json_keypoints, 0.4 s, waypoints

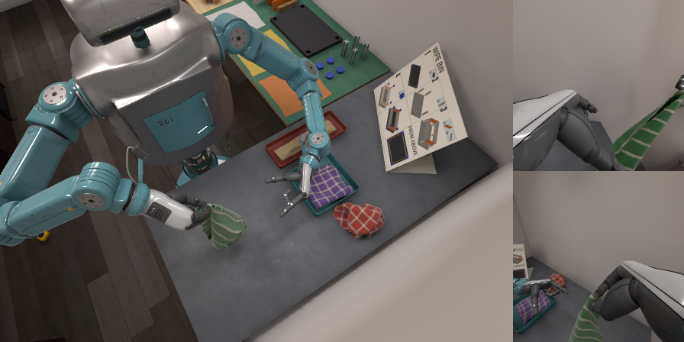R 465 -62 1177, -12 56 -82, 98 21 0, 0, tips 15 40 123, 17 54 124, 7 45 63. L 479 127 1002, -16 -97 -17, -99 16 0, 70, tips 15 12 123, 15 -102 125, 6 -43 75. Base. Camera 719 -42 1781, -40 19 -90, 52 86 -5
{"right": {"points": [479.0, -129.8, 1275.4, 455.0, -64.4, 1177.2, 474.6, -60.2, 1177.3], "thumb": [15.2, 39.8, 123.1], "index": [16.9, 53.6, 124.1], "middle": [6.6, 44.9, 62.9]}, "left": {"points": [498.6, 243.8, 1022.6, 434.7, 134.6, 1001.7, 523.9, 119.8, 1001.6], "thumb": [15.0, 12.4, 122.7], "index": [15.4, -102.5, 124.8], "middle": [6.0, -43.4, 74.6]}, "base": [0.0, 0.0, 0.000]}

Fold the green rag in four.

{"right": {"points": [479.0, -130.0, 1275.4, 455.0, -64.5, 1177.2, 474.5, -60.2, 1177.3], "thumb": [17.7, 62.1, 113.0], "index": [20.5, 32.9, 114.1], "middle": [6.5, 44.9, 62.8]}, "left": {"points": [498.6, 243.8, 1022.6, 434.7, 134.6, 1001.7, 523.9, 119.8, 1001.7], "thumb": [15.6, 12.6, 123.1], "index": [15.4, -105.6, 123.4], "middle": [6.0, -43.6, 73.9]}, "base": [-0.1, 0.0, 0.000]}
